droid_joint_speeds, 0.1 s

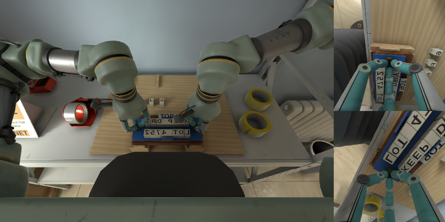R joints 112 29 -109 135 -106 85 -107, 334 -106 1011, 0 0 -100, 100 7 0, 9, tips 0 -12 147, 11 6 147, -11 6 147. L joints 91 32 -84 135 -123 115 100, 335 106 1011, 0 0 -100, 82 57 0, 10, tips 0 13 147, 11 -6 146, -11 -7 147. Torso joints 392. Base. Head 0 54. Camera 99 0 1417, 58 0 -81, 0 -100 0

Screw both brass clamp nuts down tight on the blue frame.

[0.12, -0.05, -0.17, -0.03, 0.12, -0.18, -2.17, 0.94, 0.000, 0.000, 0.000, 0.000, 0.000, 0.000, 0.000, 0.000, 0.000, -0.27, -0.04, 0.29, 0.03, -0.32, 0.42, 1.94, 0.93, 0.000, 0.000, 0.000, 0.000, 0.000, 0.000, 0.000, 0.000, 0.000, 0.000, 0.000, 0.000, 0.00, 0.00, 0.00]
